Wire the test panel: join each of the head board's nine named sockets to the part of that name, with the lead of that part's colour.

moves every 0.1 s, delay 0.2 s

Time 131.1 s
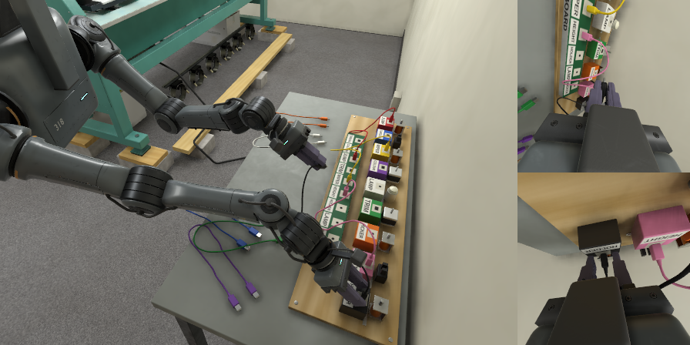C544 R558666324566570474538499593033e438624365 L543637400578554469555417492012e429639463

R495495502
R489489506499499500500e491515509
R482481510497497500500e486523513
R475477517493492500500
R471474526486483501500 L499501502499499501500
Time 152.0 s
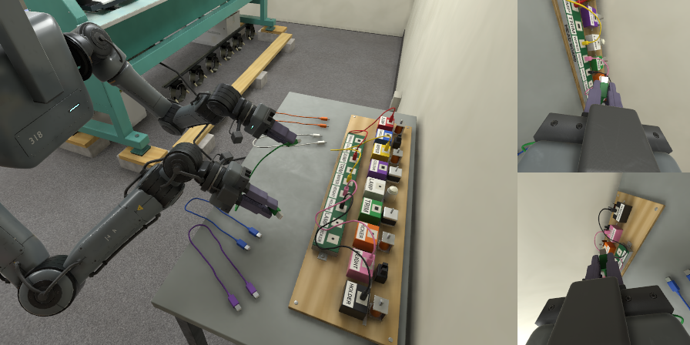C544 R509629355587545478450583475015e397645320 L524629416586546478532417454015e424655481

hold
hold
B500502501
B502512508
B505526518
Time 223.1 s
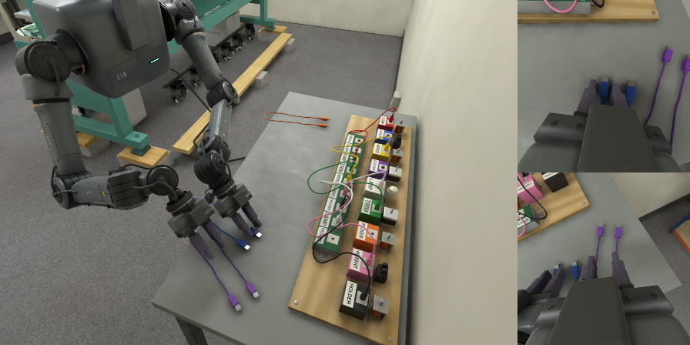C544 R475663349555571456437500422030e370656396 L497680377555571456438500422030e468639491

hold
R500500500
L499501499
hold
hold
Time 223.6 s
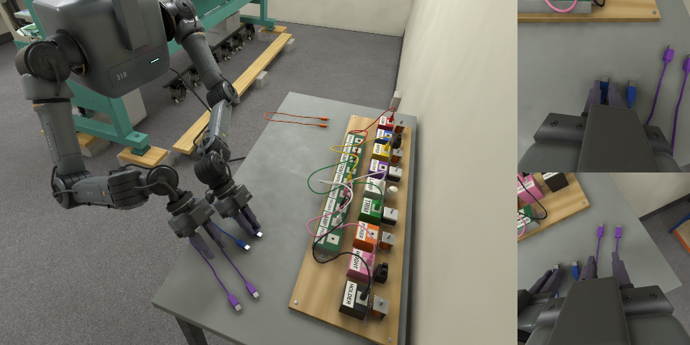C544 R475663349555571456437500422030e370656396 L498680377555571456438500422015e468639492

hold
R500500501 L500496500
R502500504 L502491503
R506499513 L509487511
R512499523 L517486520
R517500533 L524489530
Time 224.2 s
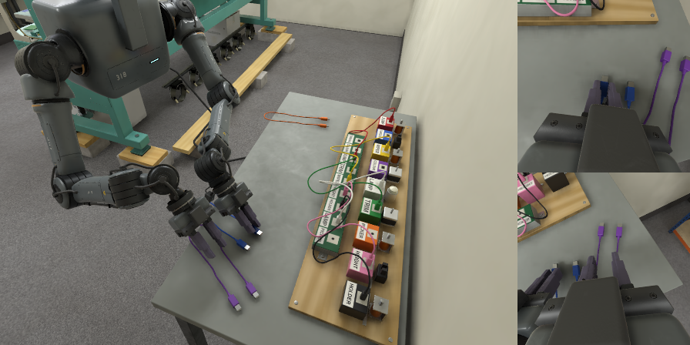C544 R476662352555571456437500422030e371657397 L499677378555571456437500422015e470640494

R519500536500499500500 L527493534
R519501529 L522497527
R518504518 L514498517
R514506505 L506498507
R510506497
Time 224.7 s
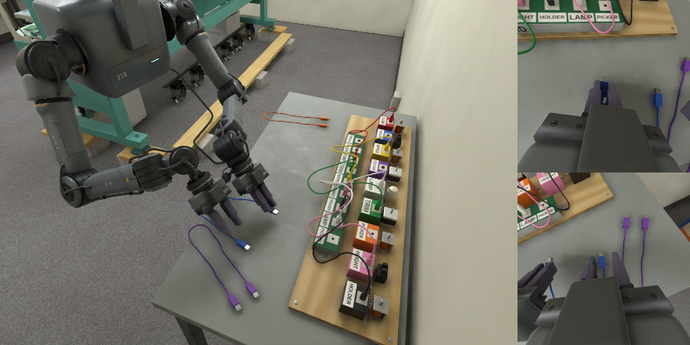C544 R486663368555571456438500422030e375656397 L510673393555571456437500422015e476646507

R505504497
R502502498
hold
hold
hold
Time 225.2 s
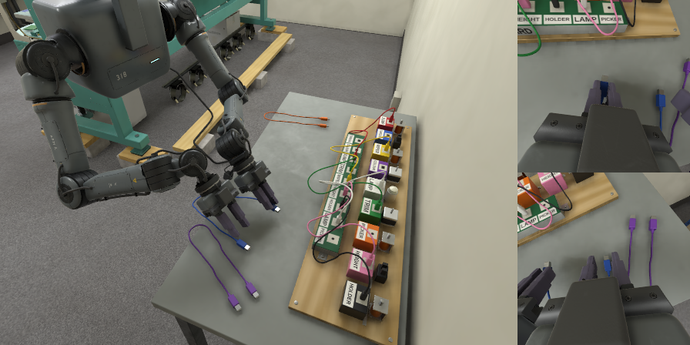C544 R489665366555571456438500422030e376654394 L511673394555571456438500422015e476646508

R500506500
R500513500e493494490
R499520499
R500525498500499500500
R500525499
R500519500
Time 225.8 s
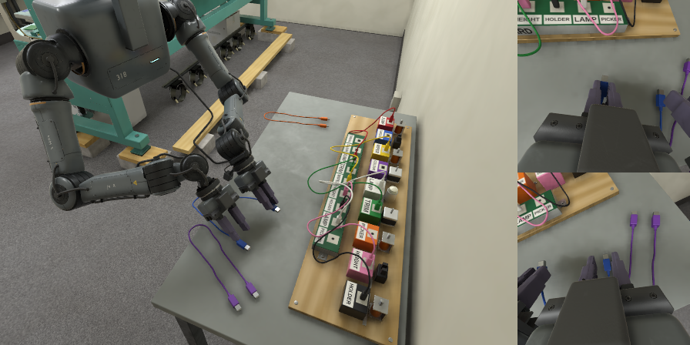C544 R489672366555571456438500421030e372651389 L511673394555571456438500422015e476646508

R500513501
R500507500500500500470
R500503500
hold
hold
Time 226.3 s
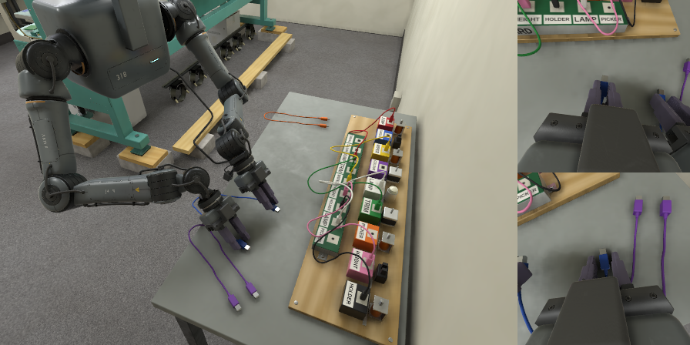C544 R489680366556571456439500421030e370650388 L511673394555571456438500422015e476646508

hold
hold
hold
R500496499 L500499500
R500490499 L500497500
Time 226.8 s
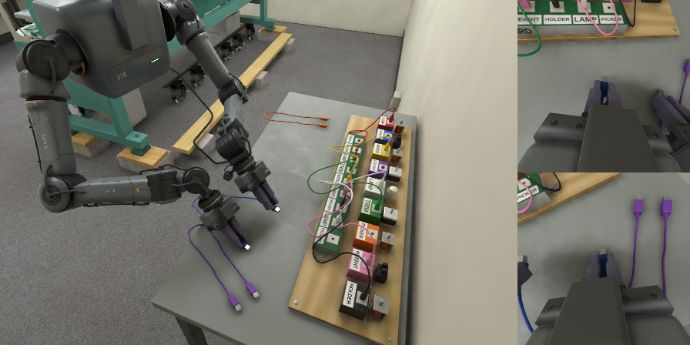C544 R489680366556571457439500421015e370650388 L511673394555571456438500422015e476646508

R501478500501501498500 L501493501499499500500
R501468500502504496500 L503488503497498500500
R501458500504508491500 L506479508493494501500
R502451499507512485500e507506510 L509471513489489503500
R503448498512516479500e506506510 L512463517485485504500
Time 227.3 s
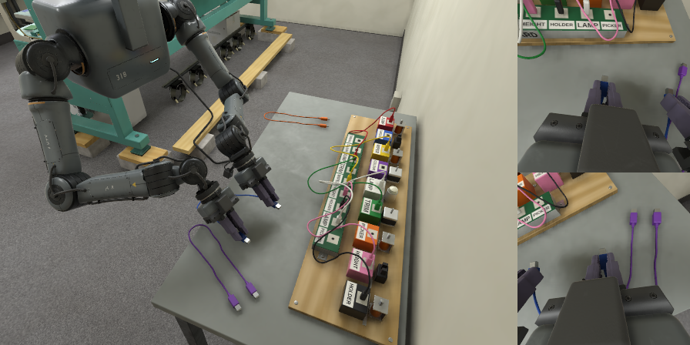C544 R489666366558568455434507425015e373653392 L512667395557568454441495419015e477646510

R503448498515519475500 L515458520481482504500
R503454499519521474500 L516459521477480506500
R502460499522521473500 L516462522475479508500
R502465499522519474500 L514465520473479510500
R502470498520517477500 L513468518471479511500e516490514
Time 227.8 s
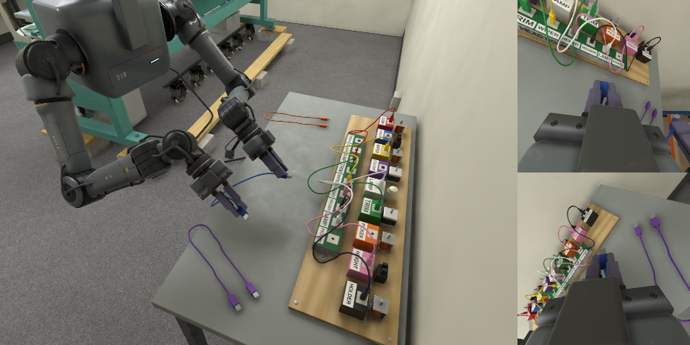C544 R491639365569554452429559463015e377657400 L520645407566557451474456414015e484644518

R501479498514512483500 L512471517472480511500
R501487499509507489500 L512474516475483510500
R500494500504503495500 L507483511482488507500
L504490506489493504500
L503494502495497502500
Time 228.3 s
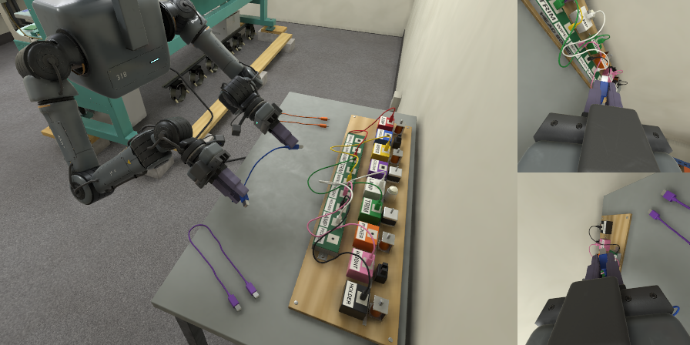C544 R491629365574546450445583494015e379658403 L526630416573546450512419442015e491640524

hold
hold
hold
hold
hold
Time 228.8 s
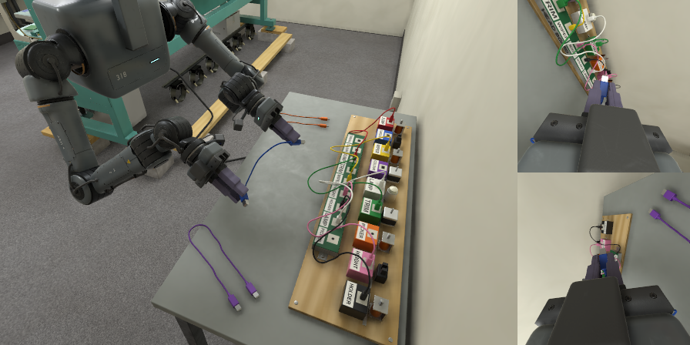C544 R491629365574545450444583494015e379658402 L526629416574545450515417446015e491640524

hold
hold
hold
hold
hold
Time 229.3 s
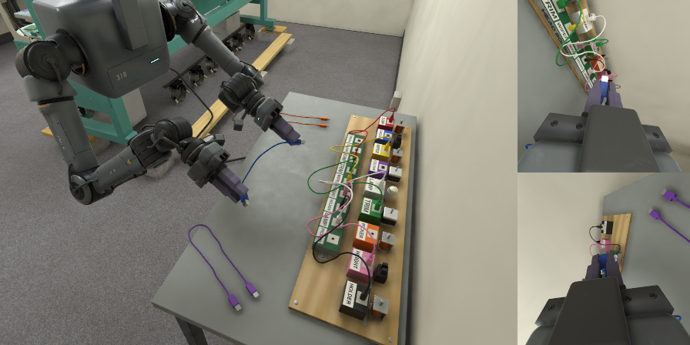C544 R491629365573545450444583494015e379658402 L527629416574545450514417446015e491640524

hold
hold
hold
hold
R505500505501500500500 L506501504497497502500
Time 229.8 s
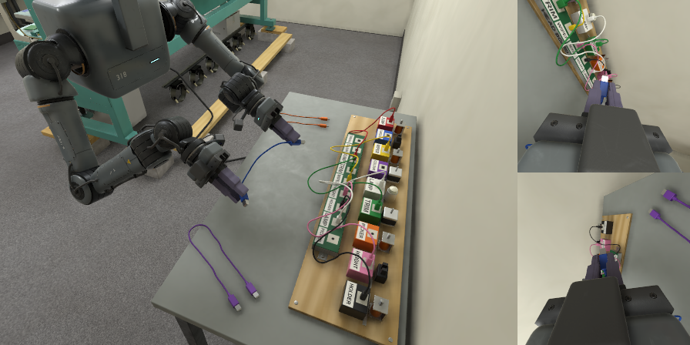C544 R491629365573545450444583494015e379658402 L526629416574545450514417446015e491640524

R511501511502500499500 L514503509494495506500
R520502521504500498500 L526505517490491510500
R527503529505500498500 L535507522486487514500
R532504535506500498500e520484486 L544507527483484516500
R535504538506500498500e525483490 L548508530481482517500
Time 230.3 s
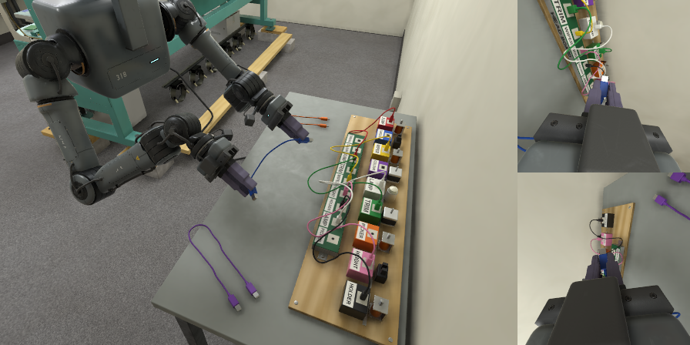C544 R500630374574547452446584498015e383655399 L537631423573549453534414462015e483647524

R537504539506500498500e531486500 L549509531480480517500
R538504542507500497500 L550509532481479517500
R537504541507501497500 L550508533481479516500
R536504539507501498500 L549507531480479516500
R536504539507500498500 L549508530480478516500e504485477
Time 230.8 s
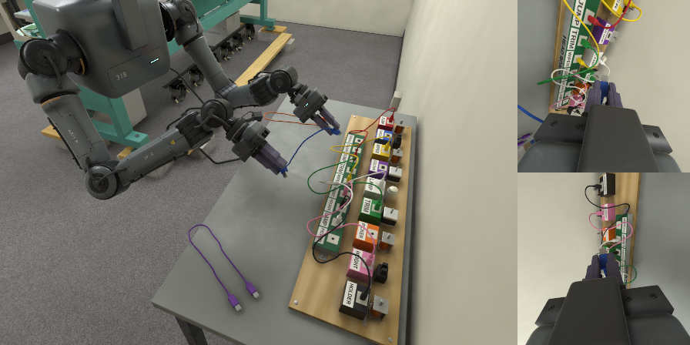C544 R520632396576549457450586510015e400646398 L564636441572557460566426513015e470653513

R537504540507500498500 L549507531481478515500
R537504540507500498500 L550506532481478514500
R536504541507500499500e530486528 L549506531481477515500
R536504540507501499500 L549506530481476514500
R536504539506501498500 L549505530482476513500
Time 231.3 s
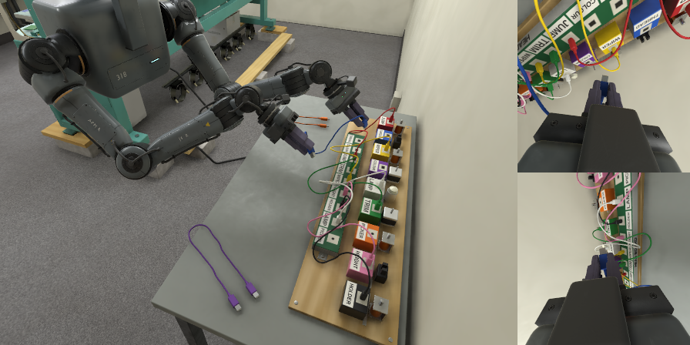C544 R540635418577552463452585522015e418639413 L591642458568565467567462564015e476641501

R533504537506500498500 L547507529483478512500
R529504532505500499500 L544509528485480510500e533464507
R521503523504500499500 L535514522490485507500
R512501514503500499500 L526517517494491504500
R505501506 L516518510496495502500
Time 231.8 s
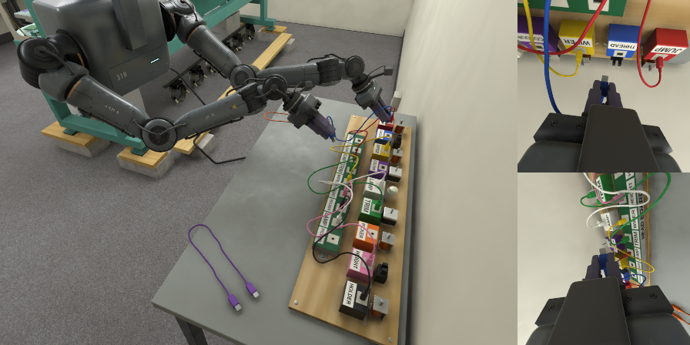C544 R557637436578554468455584531015e431630430 L615649473565571473541497591015e492622501

L509516505
L505511502
L502505501
L501501501
hold
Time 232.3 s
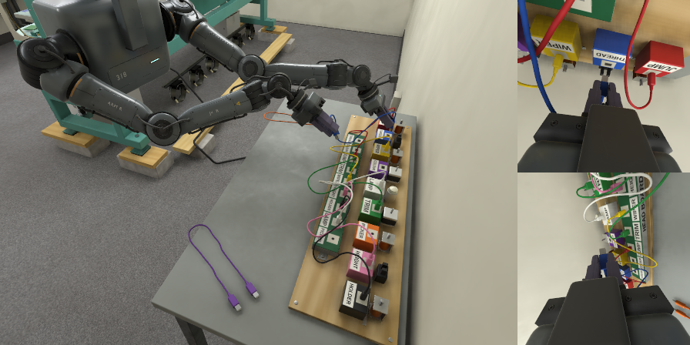C544 R559637438578554469455584532015e432629432 L620657476565571473537501593015e496619505

hold
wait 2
L500503501
L500508501501500499500
L500512501
L499514500
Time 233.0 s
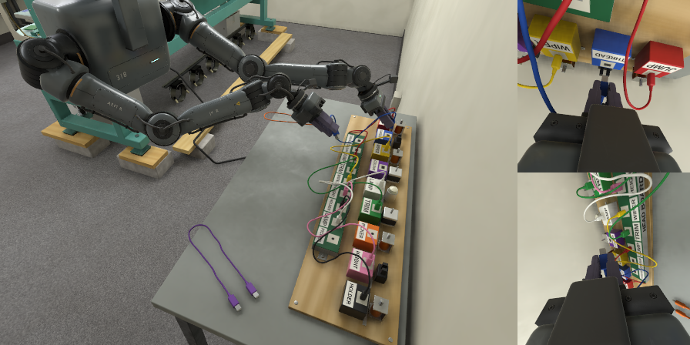C544 R559637438578554469455584532015e432629432 L620658476565571473537500593015e496620505

L500513501
L500510500
L500507500
L500507500500500500500
hold
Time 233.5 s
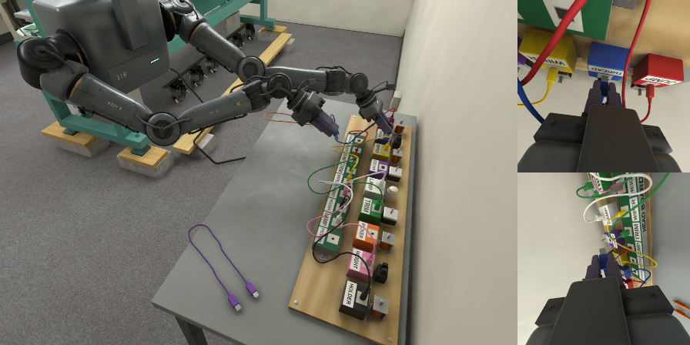C544 R559637438578554469455584532015e432629432 L620664476566570474537500593015e496621506

hold
hold
L499506501
L498510501
L497517501501500502500
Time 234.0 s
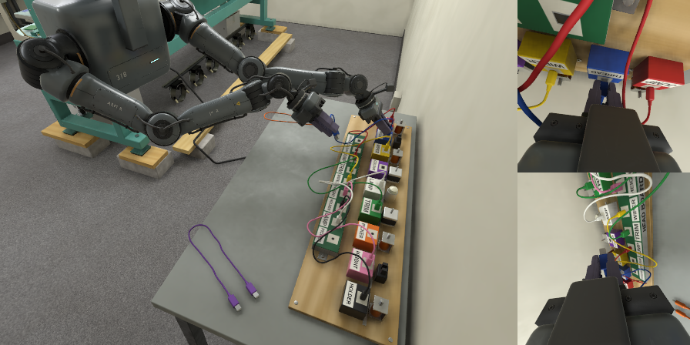C544 R559637438578554468455584532015e432629432 L620665476566570473537500593015e495622506

L495523502502500504500
L494525502502500505500
L493526502
hold
hold
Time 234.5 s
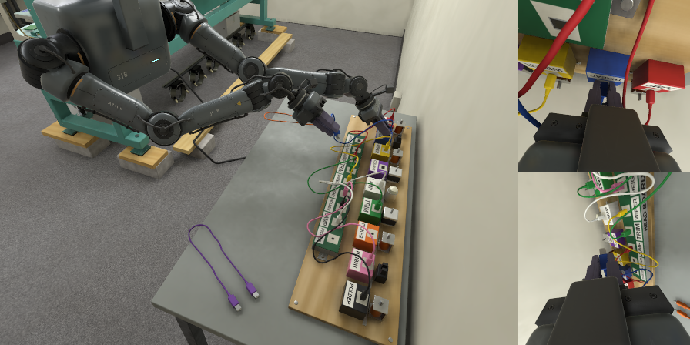C544 R559637438578554468455584532015e432629432 L620667476566570473538500592015e495622506

L492526502
hold
L493525502
L494519502
L496512501502500504500
L497505501501500502500
L498498500500500501500
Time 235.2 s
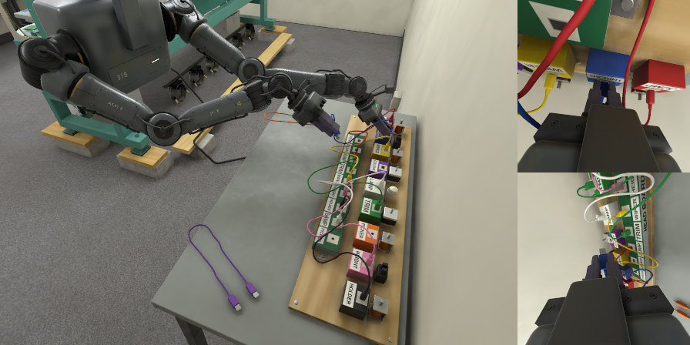C544 R559637438578554468455584532015e432629432 L620667476566570473538500593015e495622506

L499497500
hold
L499497500500500500500
hold
hold
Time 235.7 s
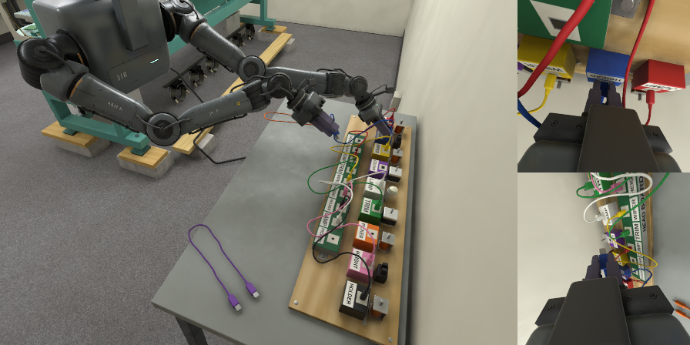C544 R559637438578554469455584532015e432629432 L620667476566570473538500593015e496621506

L499497500500500500518
hold
L499498500
hold
hold
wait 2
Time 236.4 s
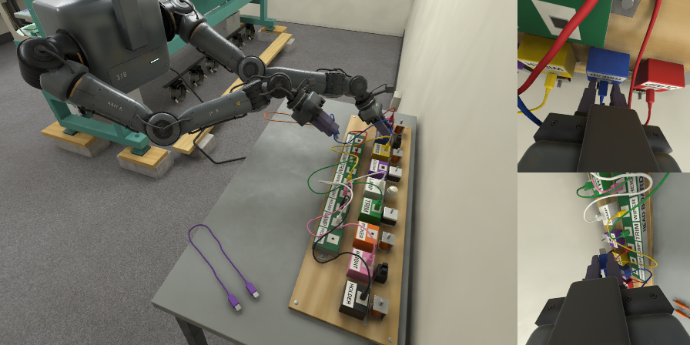C544 R559637438578554469455584532015e432629432 L620666476566570473538500593033e496621506

hold
L500501500
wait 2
L497497502
L492492504e490513496
L484484506e483520493
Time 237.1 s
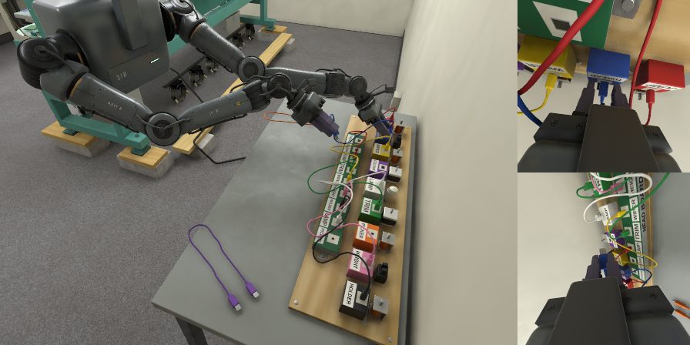C544 R559637438578554469455584532015e432629432 L620666476566570473538500593033e495622505

L476478509
L470472513501500500500
L467469518502502499500
L469469527506507495500
L474473538512512490500
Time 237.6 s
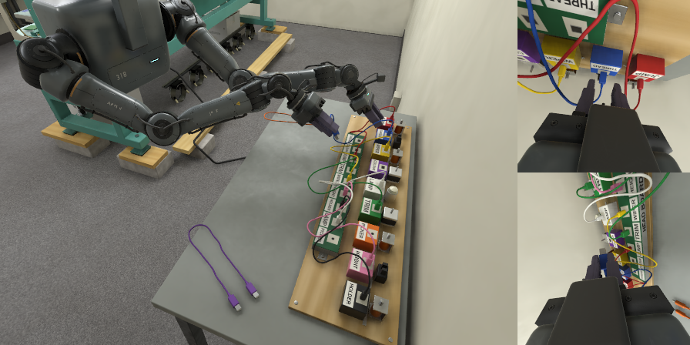C544 R559637438578554469455583532015e432629432 L608654482566570474538498592033e484635502

L481477550519517485500
L488480559525521481500
L491481564529523479500
L492482564530522479500e491509504
L492484560529519480500e497501497
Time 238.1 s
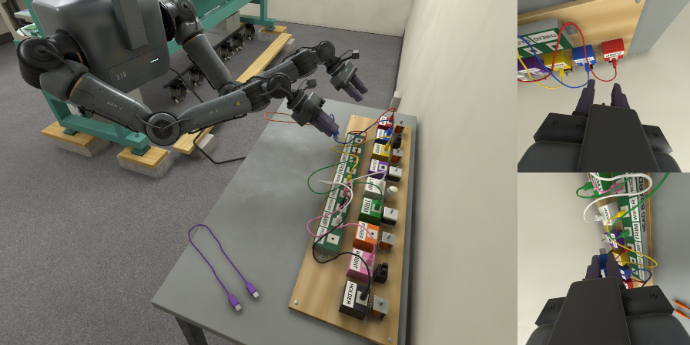C544 R559637438578554469455583532015e432629432 L596640508576560474557458570033e475648511

L493485552526516482500e504493491
L495489537519511487500
L497494522512506492500
L499497510506503496500
hold
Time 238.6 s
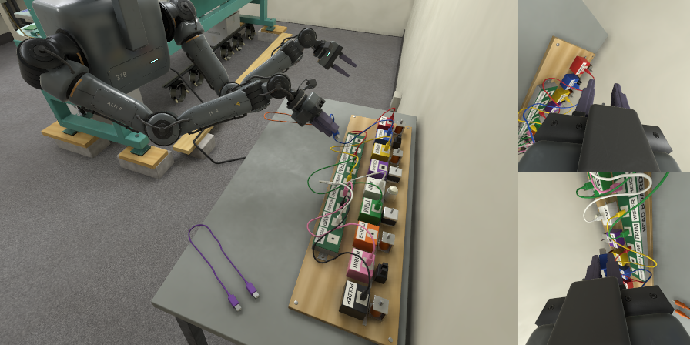C544 R559637438578554469455584532015e432629432 L592633535585546475552417523033e476646507

L500500500
hold
R499500499 L500500499
R498500496500501500500 L500500496 B500501501
R497500492 L499500491500501500500 B499504504
R495500488500501500500 L499500486 B499506506
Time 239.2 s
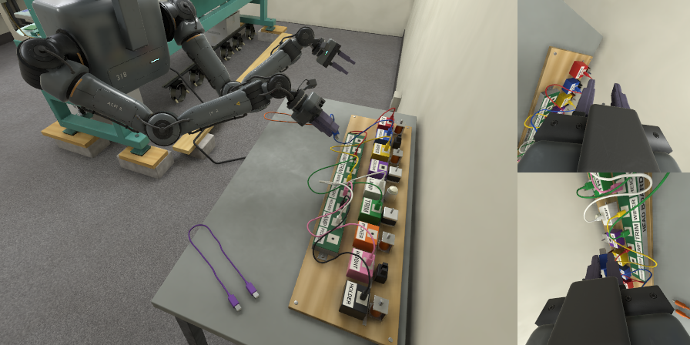C544 R558637438578554468455584532015e432629432 L592632536586545475550416519033e476646508

R493500484500502500500 L499500482500502500500 B499508508
R491500478500502500500e493506484 L498500476500502500500 B499510511
R490500474500502500500 L498499471500502500500 B498512513
R488500472500503500500 L497500469500503500500 B498513514
R487500471500503500500 L497500468500503500500 B498514514
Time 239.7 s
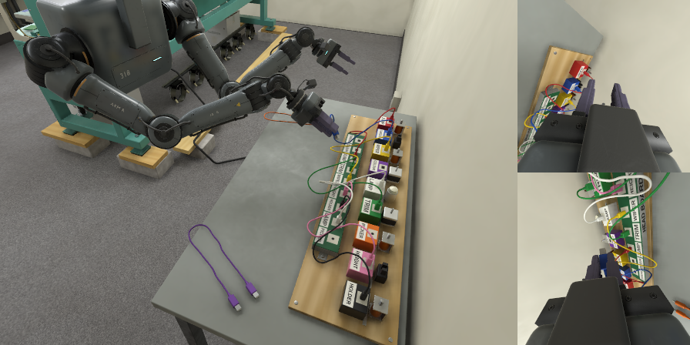C544 R559637437578554468455584532015e433633431 L592632536586545475550416519033e473649515

R487501469500503500500 L497500465500503500500 B497515515
R487500468500503500500 L497500464500503500500 B497515515
R487500470500503500500 L497500466500503500500 B498514515
R487500471500503500500 L497501468500503500500 B498513514
R489500472500503500500e490505484 L498500470500503500500e495505503 B498513513
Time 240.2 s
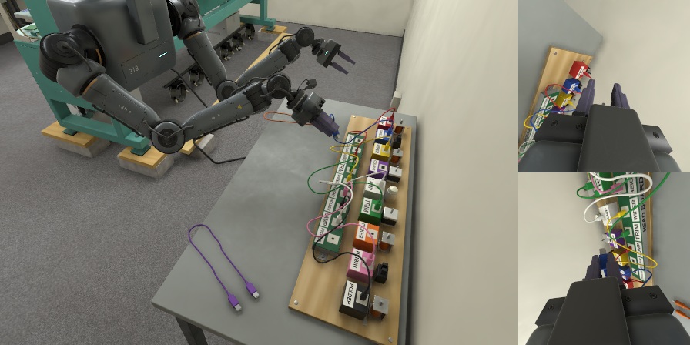C544 R558637438578554469455583532015e434638433 L592632537586545475550416519033e470652527

R490501476500503500500 L497500473500503500500 B498512512
R492500481500502500500 L498500479500502500500 B499509510
R494499485 L499500482 B499507508
R495499487500501500500 L499500486500501500500 B499505506
R497501493 L499500493 B499503503
